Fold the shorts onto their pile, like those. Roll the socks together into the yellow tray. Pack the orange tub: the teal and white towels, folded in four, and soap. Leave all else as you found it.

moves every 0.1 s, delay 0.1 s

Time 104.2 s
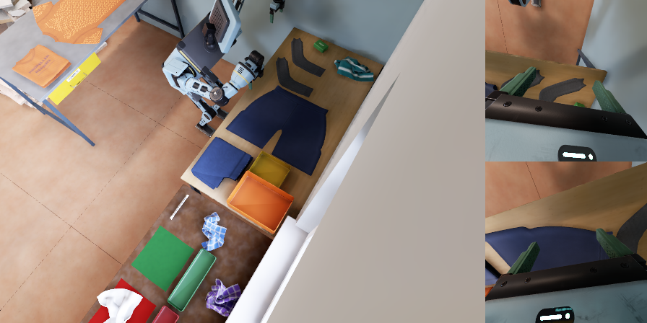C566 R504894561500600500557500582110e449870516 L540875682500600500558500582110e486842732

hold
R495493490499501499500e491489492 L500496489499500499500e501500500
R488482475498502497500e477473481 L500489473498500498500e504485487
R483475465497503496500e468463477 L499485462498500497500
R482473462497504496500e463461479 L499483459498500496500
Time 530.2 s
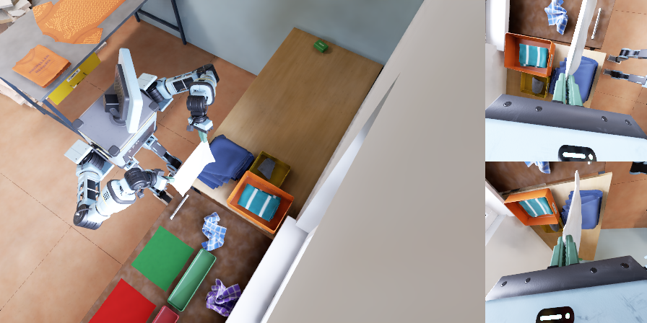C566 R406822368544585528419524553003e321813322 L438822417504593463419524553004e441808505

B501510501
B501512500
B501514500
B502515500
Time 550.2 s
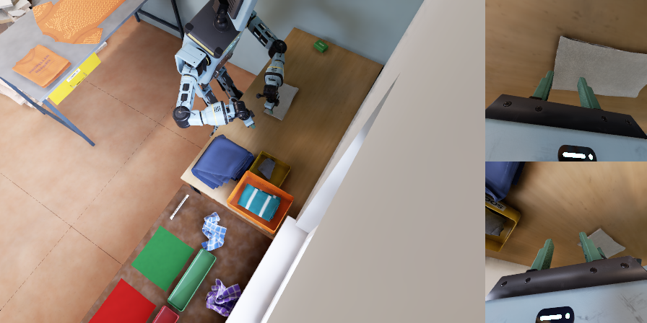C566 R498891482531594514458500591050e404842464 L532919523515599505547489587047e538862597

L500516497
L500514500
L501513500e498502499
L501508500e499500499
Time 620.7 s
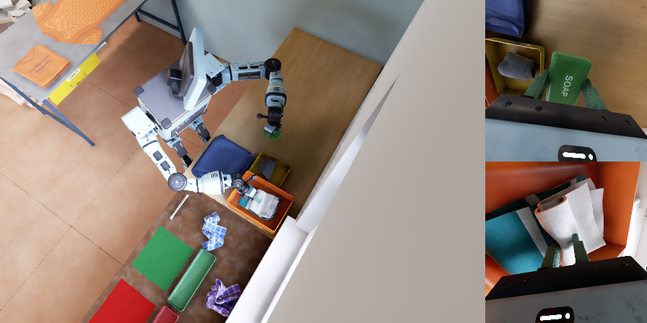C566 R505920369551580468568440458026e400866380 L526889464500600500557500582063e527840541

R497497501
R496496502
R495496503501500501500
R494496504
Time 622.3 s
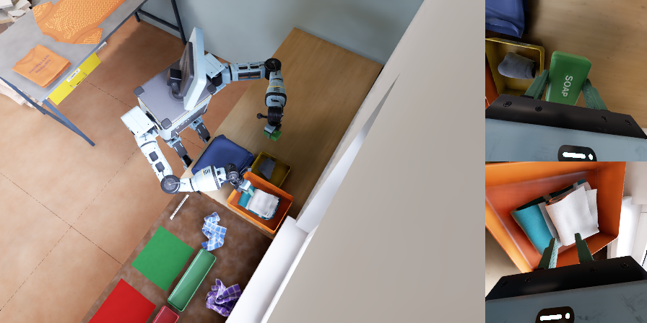C566 R495901375544585473572448455033e395857373 L526889464500600500557500582063e527840541

hold
hold
R514502498498497496504
R528505496496495492507
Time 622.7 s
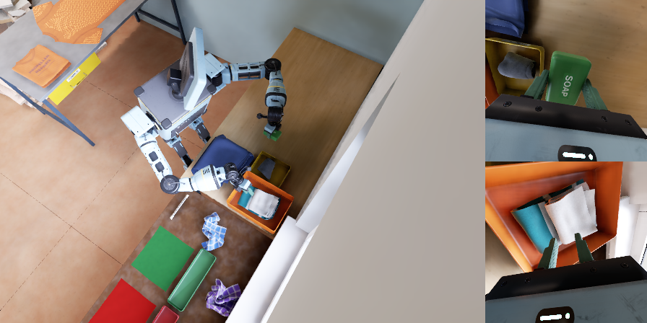C566 R495900375545585473572447455033e394856373 L526889464500600500557500582063e527841541

R533506496495494491500
R533505496495493491504e513504511
R533505496495494490500e513504511
R532507496495494491500e514506513
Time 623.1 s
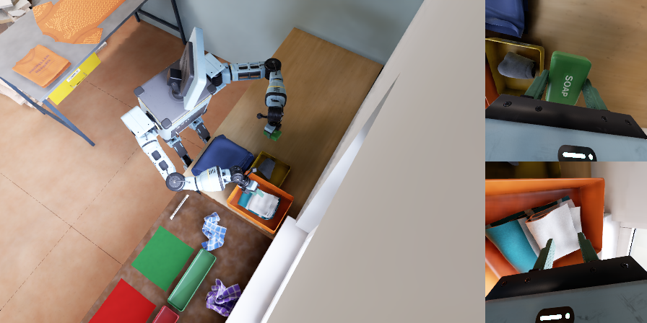C566 R509903373558576472568435466044e400859377 L526889464500600500557500582063e527840541

R526513497497496495500e515508515
R521516497e516506517
R518519497499500499500e517506519
R516517497
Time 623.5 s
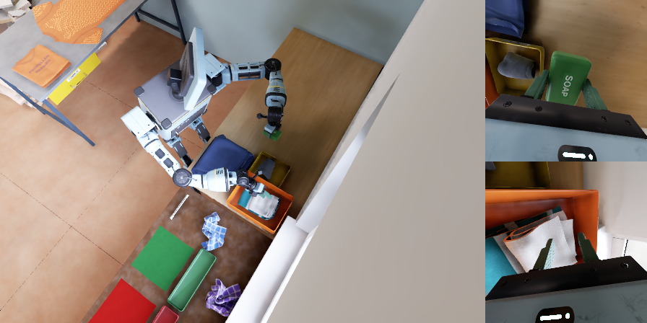C566 R520909372564572472565430471044e407862384 L526889464500600500557500582063e527841541

R510511498
hold
hold
hold
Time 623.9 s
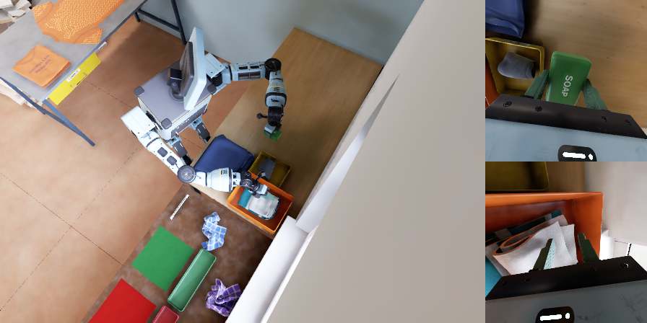C566 R524913371564571472565430472044e412863389 L526889464500600500557500582063e527840541

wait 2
R500501500
R500502500
R500503500
R500503500
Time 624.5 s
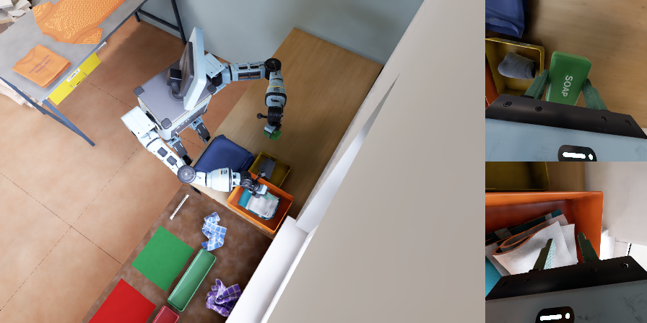C566 R524913371564571471565430472044e412863389 L526889464500600500557500582063e527840541

R500503500
R500503500
R500504500
R500504500
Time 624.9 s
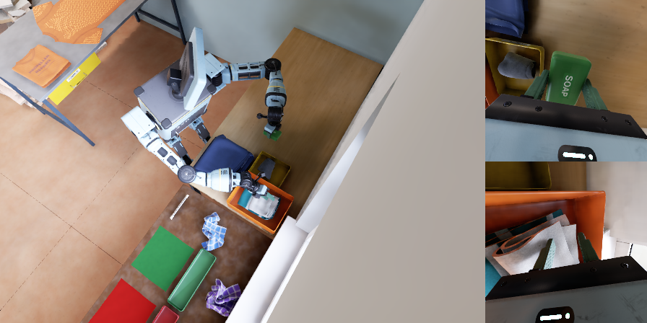C566 R524914371564571472565430472044e412864390 L526889464500600500557500582063e527840541

R500503500
R500503500
R500504500
R500499500
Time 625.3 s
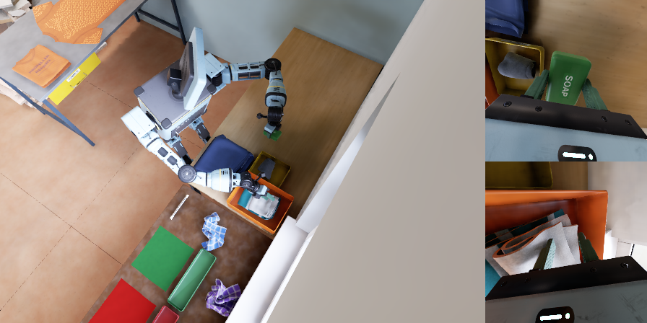C566 R524916371564571472565430472044e412864390 L526889464500600500557500582063e527840541

hold
hold
hold
hold
hold
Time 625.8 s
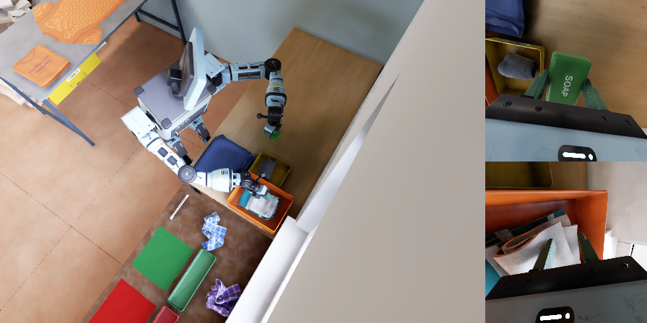C566 R524915371564571472565430472044e412864390 L526889464500600500557500582063e527840541

R501501499
R502502497501500500500
R503502497
R504501497
R504500497
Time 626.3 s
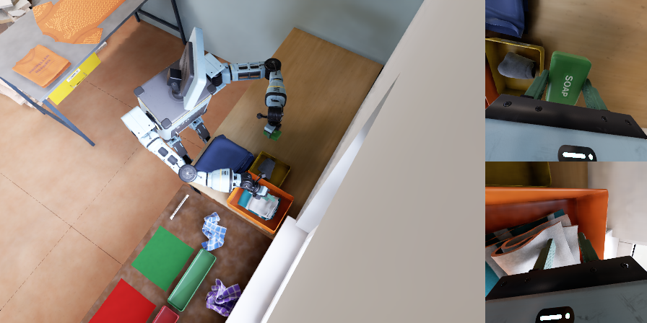C566 R525916370564571472565430471044e413864392 L526889464500600500557500582063e527840541

R503500497
R503500497
R503500496
hold
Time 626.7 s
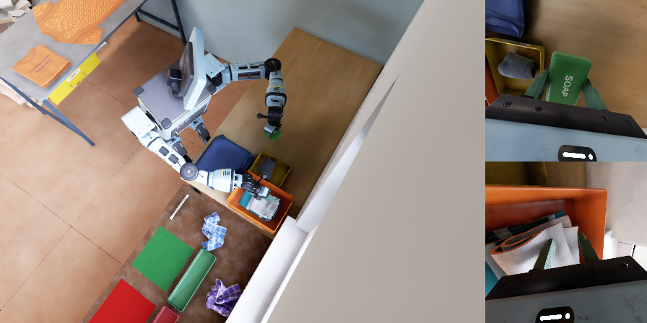C566 R526916369564571472565430471044e415864394 L526889464500600500557500582063e527840541

hold
hold
hold
R500498501
R500497501499500499500
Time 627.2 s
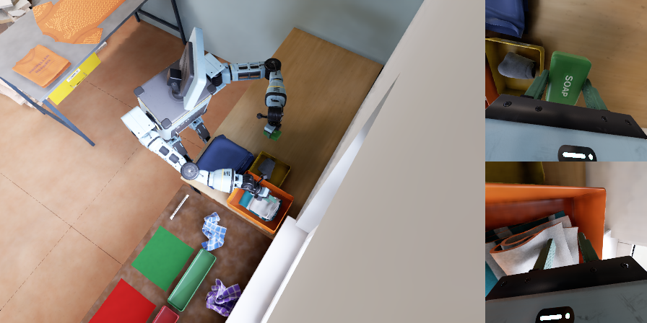C566 R527916368564571472565430471044e416864394 L526889464500600500557500582063e527840541

R500497500
R501499499
R502500498
R503500498
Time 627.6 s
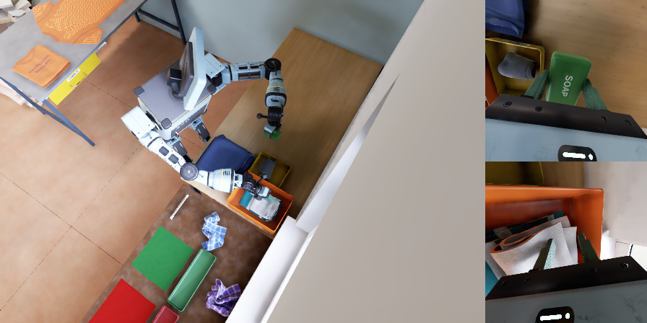C566 R527915368565571472565429472044e415863394 L526889464500600500557500582063e527840541

R503500497
R503500497
R503500497
R503500497
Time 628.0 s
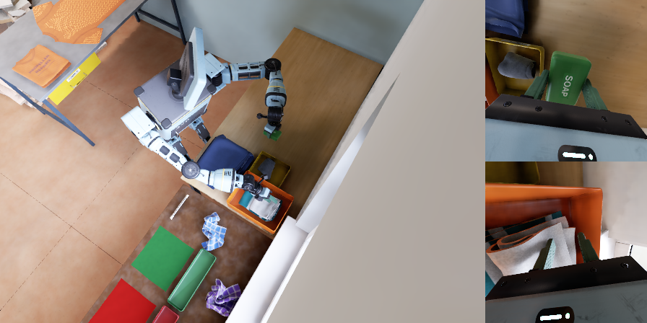C566 R528915367565571472565429472044e417863396 L526889464500600500557500582063e527840541

hold
hold
hold
hold
hold
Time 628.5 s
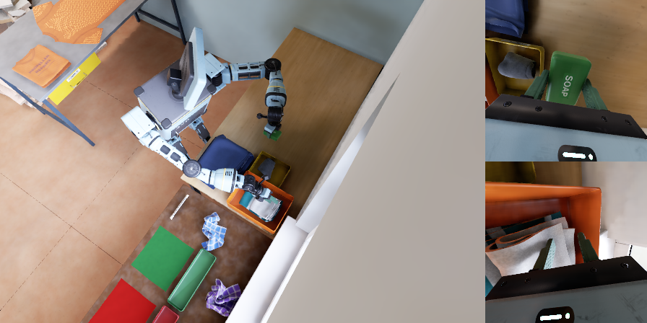C566 R529915367565571472565429472044e418862397 L526889464500600500557500582063e527840541

hold
R501500498
R503499497499501498500
R503499498
R502500498499500498500
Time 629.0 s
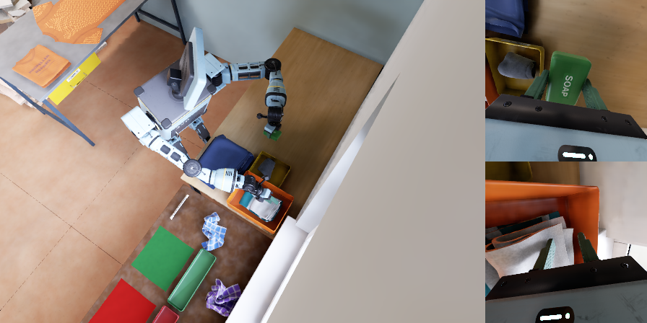C566 R529915366566569471563428472044e419862398 L526889464500600500557500582063e527840541

R503499497499500497500
R503500497499500497500
R503499497499500498500
R502498498499500498500
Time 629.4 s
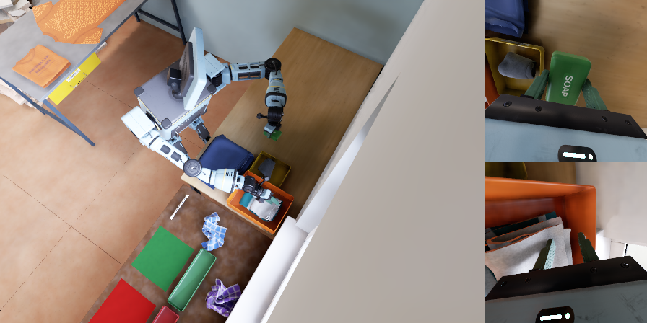C566 R530915365568567470561425473044e419863398 L526889464500600500557500582063e527840541

R501494499
R499491500
R494484502
R488480504
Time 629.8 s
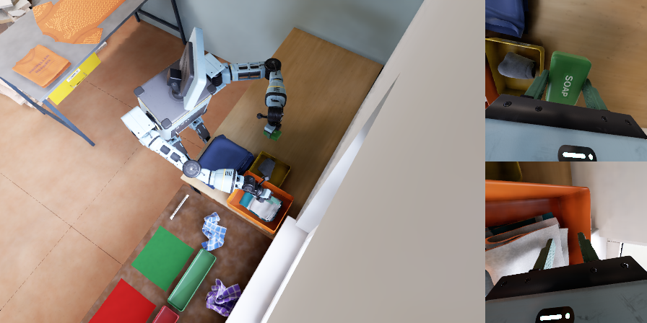C566 R530911365569565469560424473044e418862397 L526889464500600500557500582063e527840541

R484478505e479493472
R485480506e482492477
R491488504
hold
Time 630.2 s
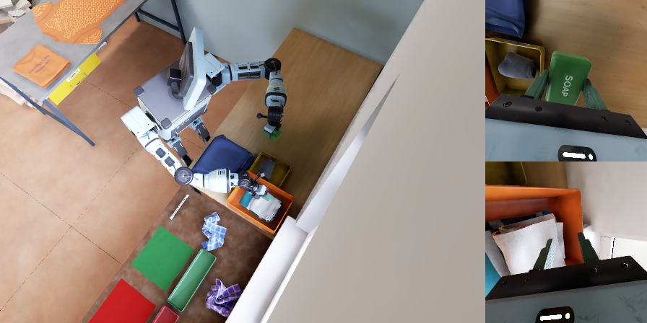C566 R524902367569565469559424473044e409860386 L526889464500600500557500582063e527840541

hold
hold
R486487500501497503503
R471473500502494506505
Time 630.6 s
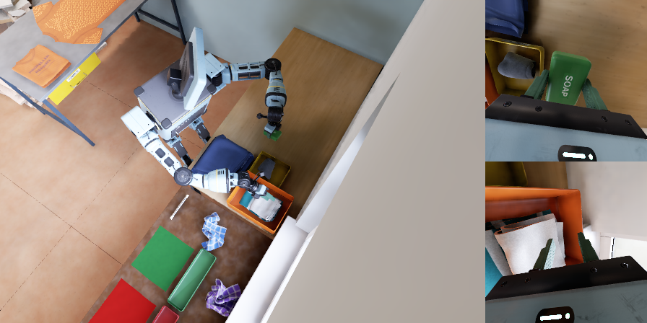C566 R523902367569566470560425473045e409860385 L526889464500600500557500582063e527840541

R465468498503493507500
R465471498503492507505
R461481494500490508500e468484476
R455491490498487509505e463486476
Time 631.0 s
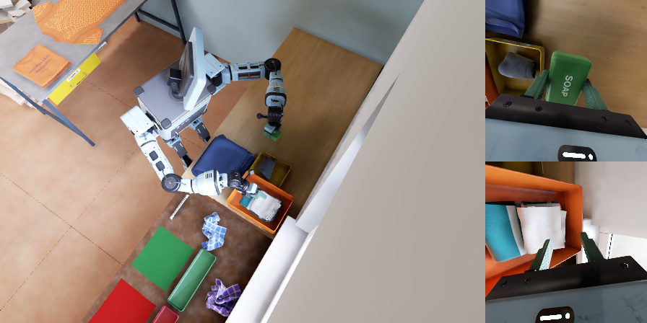C566 R508889366565573479570432479054e397854374 L526889464500600500557500582063e527840541

R451496487497486509500e461490479
R451496486497486509504
R451496486497486509500
R451497486497486510505
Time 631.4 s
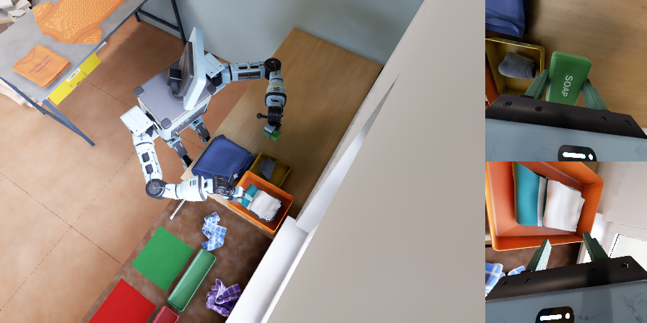C566 R487886361558581488581441497063e380849365 L526889464500600500557500582063e527840541

R451496486497486509500
R451496486497486509504e464489492
R451496485497486510500
R450496485497486510505
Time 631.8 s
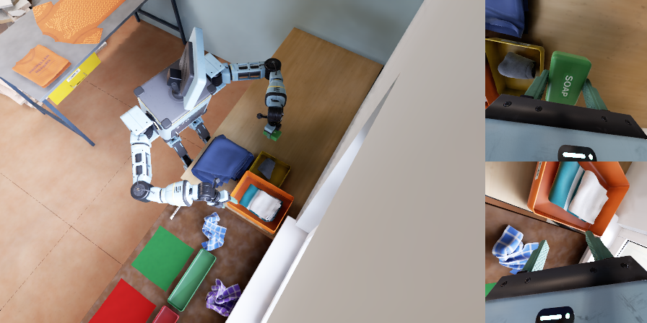C566 R466885354548587495587453518072e364846360 L526889464500600500557500582063e527840541

R450496486497486509500
R454496487497487508500
R471498491498492506500
R490500497
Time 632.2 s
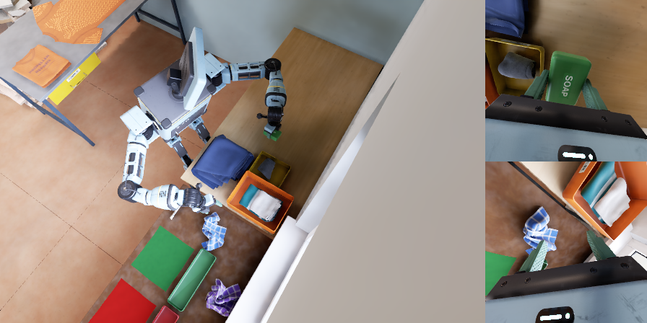C566 R446883349538592499586465536077e349843360 L526889464500600500557500582063e527840541

hold
R500500500500500500500
L498499497
L490499480
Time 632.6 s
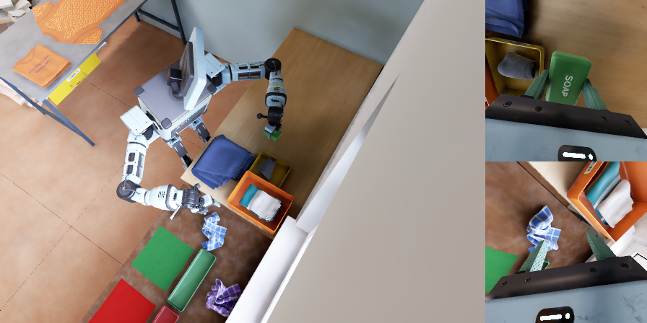C566 R445883348537593499586466538077e348843360 L526889464500600500557500582063e527840541

L482500463
L478500454500500499500
L478500453
L478499455499501499500e496498455
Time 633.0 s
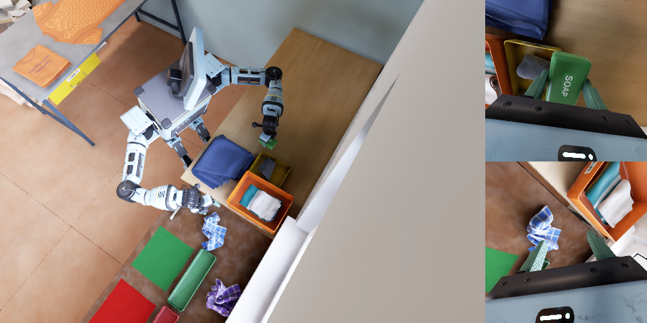C566 R445883348537593499586466537077e348843360 L518889448500600500557499582063e527841527

L477499455e493497455
L477499455e490498455
L478500455e487499455
L478500454499500499500e484499456
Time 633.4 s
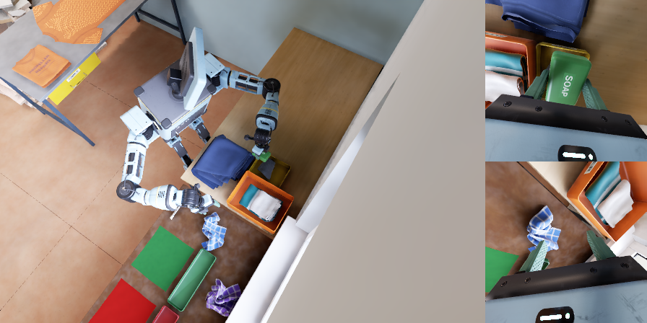C566 R445883348537593499586466538077e348843360 L508889428501600500558500582063e524841506

L479500455e481499457
L482505456e478501458
L485511456499499499500e475503460
L486513456
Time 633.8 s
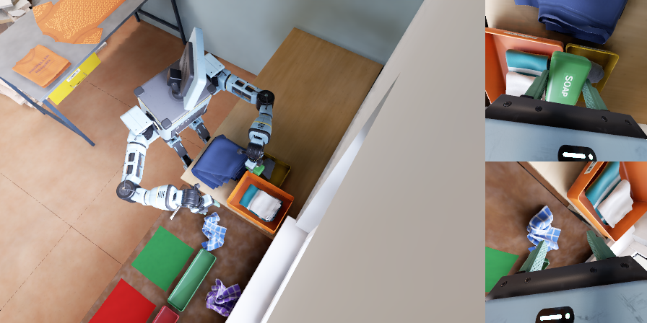C566 R445883348537593499586466538077e348843360 L499891408502600499558500582063e515841486

L487513457499499499500
L487513457499498499500
L488514459
L491518471
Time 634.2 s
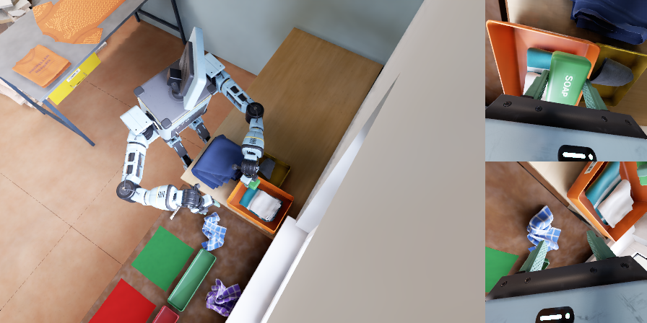C566 R445883348537593499586466537077e348843360 L492896389502600499555500583063e501843468

L496523485
L499525491
L499523492
L499514495
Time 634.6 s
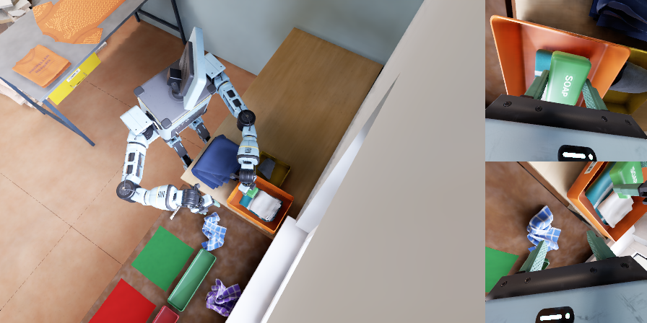C566 R445883348537593499586466538077e348843360 L490906381502600498555500583063e489847460

hold
L500500500
hold
hold
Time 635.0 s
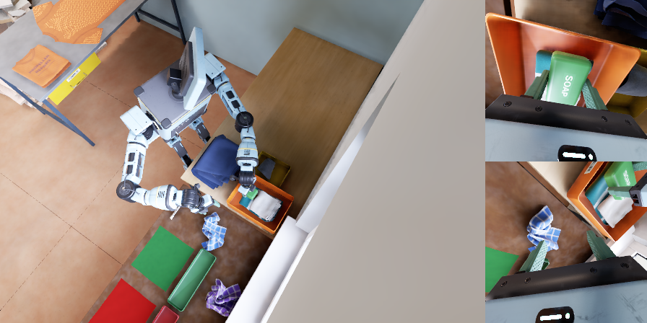C566 R445883348537593499586466538077e348843360 L490909380503600498555500583063e486849458

L500502500
L500504500
L499505500
L499505500
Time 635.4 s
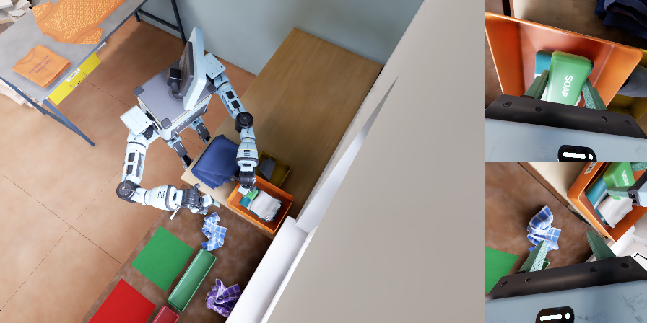C566 R445883348537593499586466538077e348843360 L490910380503600498555500583063e486849458

L500506499
L500505499
L500505499
L500505500
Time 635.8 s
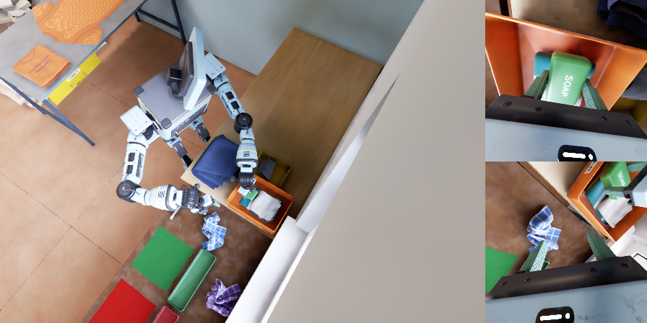C566 R445883348537593499586466537077e348843360 L490913380503600498555500583063e485851458

L499505500
L499505499
L499505499
L500505500
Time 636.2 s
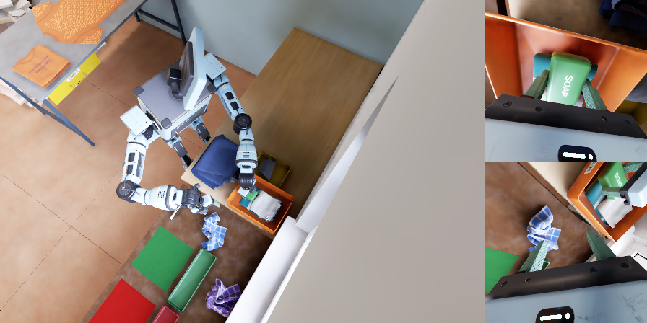C566 R445883348537593499586466538077e348843360 L489915380502600498555500583063e484852458

L500505500
L500505500
L500504500
L500504500
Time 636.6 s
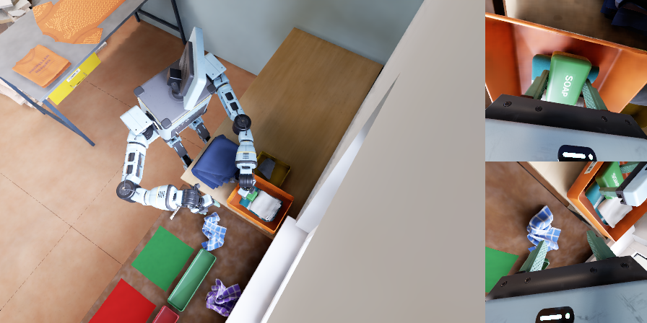C566 R445883348537593499586466538077e348843360 L489918380503600498555500583063e483853457

L500504500
L500504500
L500504500
L500504500
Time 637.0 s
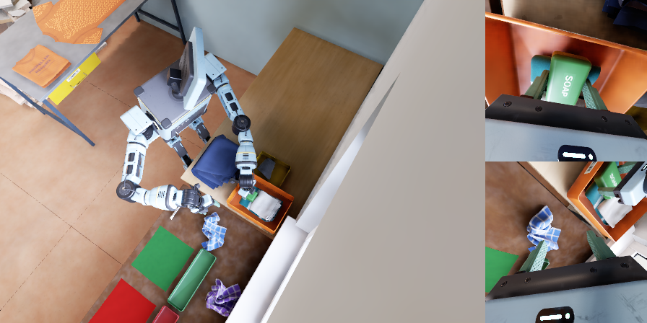C566 R445883348537593499586466538077e348843360 L489919380503600498555500583063e482854457

L500504500
L499504500
L499504499
L500504499
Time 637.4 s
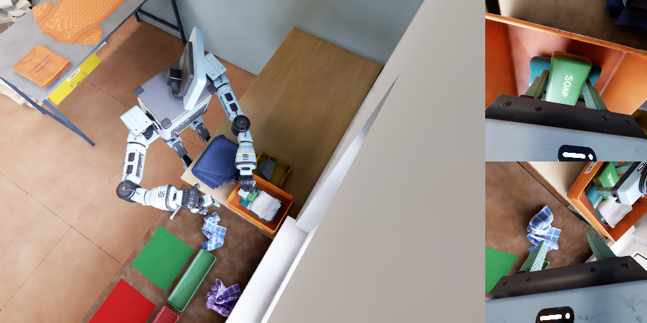C566 R445883348537593499586466538077e348843360 L489922380502600498555500583063e481855457

L500504500
L500504500
L501505500
L500499500
